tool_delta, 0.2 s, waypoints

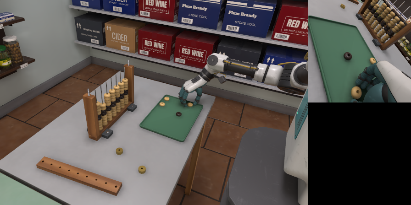R 200 631 925, -1 100 -1, -98 -1 -21, 31, tips 15 24 124, 21 70 126, 4 70 125, -13 70 121, -28 72 110. Base. Camera 650, 3 57 82, 100 -4 0

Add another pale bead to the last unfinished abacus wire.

R500500501500500500484t500508500i500494499m500492500r500493500l500493500 B500500500
